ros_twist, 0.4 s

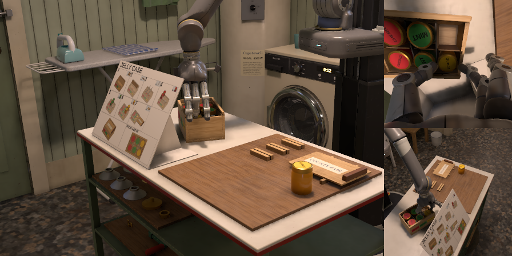R 643 52 112, 1 3 -100, 14 99 3, 49, tips 0 -38 176, 30 94 177, 0 35 178, -30 95 177. Base. Camera 1110 1615 610, -27 -91 -33, -95 29 -4

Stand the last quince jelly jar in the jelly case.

twist: {linear: {x: 0.000, y: 0.002, z: 0.033}, angular: {x: 0.00, y: 0.00, z: -0.01}}
gripper: {position: 0.052}
thumb: {thumb_x: 0.000, thumb_y: 0.000, thumb_z: 0.000}
index: {index_x: 0.000, index_y: 0.063, index_z: -0.038}
middle: {middle_x: 0.000, middle_y: 0.003, middle_z: 0.000}
ring: {ring_x: 0.000, ring_y: 0.059, ring_z: -0.035}
cmd_vel: {linear: {x: 0.000, y: 0.000}, angular: {z: 0.000}}
